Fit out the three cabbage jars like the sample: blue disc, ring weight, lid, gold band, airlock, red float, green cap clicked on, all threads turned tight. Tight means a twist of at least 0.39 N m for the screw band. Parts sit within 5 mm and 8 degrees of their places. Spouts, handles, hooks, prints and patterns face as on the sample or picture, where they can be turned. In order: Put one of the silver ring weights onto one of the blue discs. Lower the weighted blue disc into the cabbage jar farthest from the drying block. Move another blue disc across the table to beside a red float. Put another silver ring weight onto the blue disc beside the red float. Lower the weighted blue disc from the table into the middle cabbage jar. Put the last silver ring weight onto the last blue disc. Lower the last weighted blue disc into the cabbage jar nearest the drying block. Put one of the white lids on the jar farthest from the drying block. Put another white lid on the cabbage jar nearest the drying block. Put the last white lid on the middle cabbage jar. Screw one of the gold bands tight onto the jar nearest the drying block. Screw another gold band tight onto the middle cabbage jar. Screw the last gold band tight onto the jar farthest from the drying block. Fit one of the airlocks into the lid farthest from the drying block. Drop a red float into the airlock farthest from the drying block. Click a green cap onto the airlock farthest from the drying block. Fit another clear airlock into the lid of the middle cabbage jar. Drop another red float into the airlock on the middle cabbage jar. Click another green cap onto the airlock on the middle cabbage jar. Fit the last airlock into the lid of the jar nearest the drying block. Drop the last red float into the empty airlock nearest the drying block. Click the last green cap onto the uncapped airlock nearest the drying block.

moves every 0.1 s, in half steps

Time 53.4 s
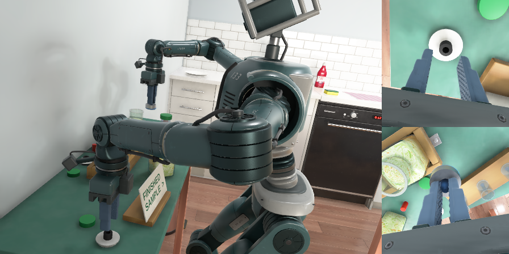C518 R466578552501600500538500593011e525522601 L467610396500600500512500599034e522538348

R449440430
R451460432
R458480441
R473502462
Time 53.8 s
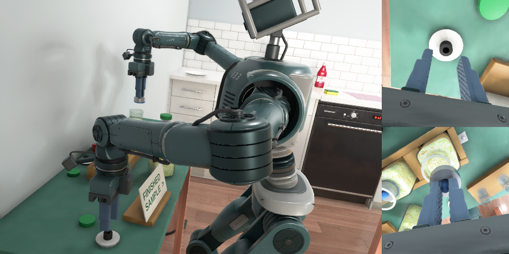C518 R457571539501600500538500593011e513517591 L467610396500600500512500599034e522538348

R487514483
R496514496
hold
R500500500
hold
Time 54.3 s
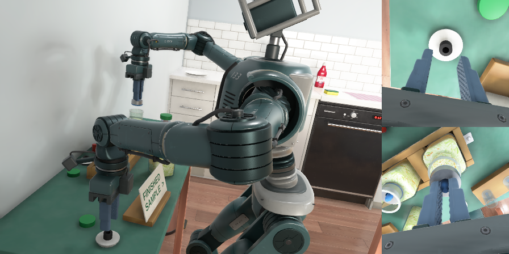C518 R456573538501600499538500593011e511517589 L467610396500600500512500599034e522538348

R500502500
R500510500
R500520498500500498500
R500530498
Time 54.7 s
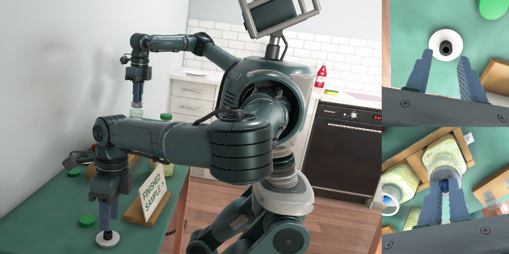C518 R456576537501600499538500593011e510518589 L467610396500600500512500599034e522538348

R500536498502500498500e494504496
R500538498
R500536498
R500536500
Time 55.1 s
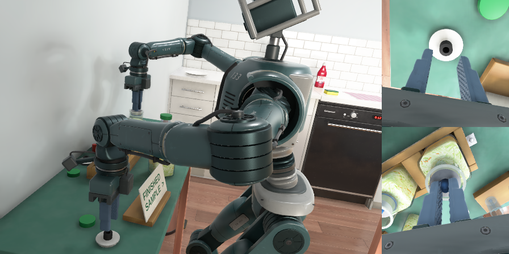C518 R456584537502600500538499593011e509520589 L467610396500600500512500599034e522538348

R500534502
R500524500
R500514500
hold
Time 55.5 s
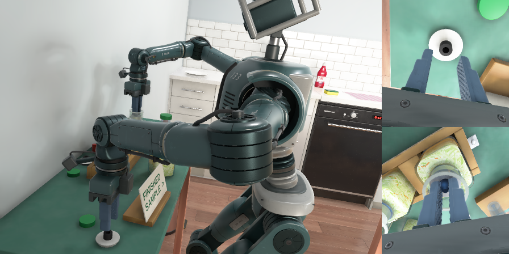C518 R456588537502600500538499593011e508522589 L467610396500600500512500599034e522538348

hold
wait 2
R502502500500500500510
R502502500500500500505
hold
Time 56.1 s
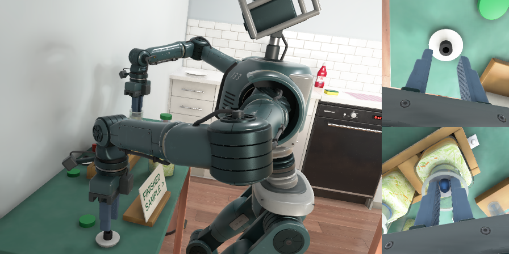C518 R456589537502600500538499593016e509523589 L467610396500600500512500599034e522538348

hold
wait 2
R498488500 L498510500
R500474500 L498524500
R502456498 L498536500
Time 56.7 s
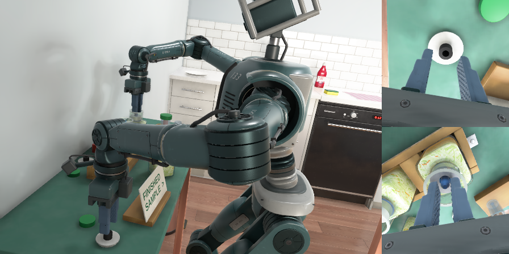C518 R456585537502600500538499593016e509522589 L466613396500600500512500599034e521538348

R510448499500498500518 L500542502502500502500e494512502
R535456495500490502500 L500532502e496514500
R567476489500482500500 L500518500500498500480
R589496485500478500500e538492529
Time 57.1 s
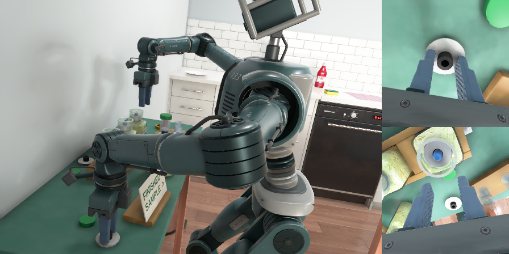C518 R465578536501600500529499596034e513519592 L466619396500600500512500599023e520540349

R598514483500476500500e540500531 L500502500500500500500
R594530483500476500500e532508527
R579538486500480500500
R551536492500486500500 L500500500500500500493
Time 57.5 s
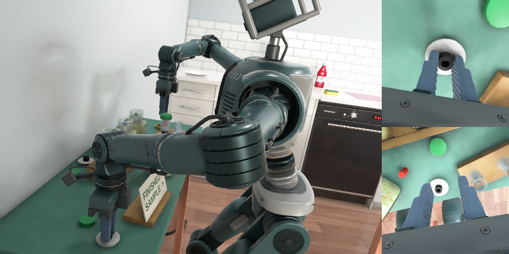C518 R483584533500600501514499599034e520520597 L466619396500600500512500599018e520540349

R524528496 L500500500500500500504
R508516499
hold
hold
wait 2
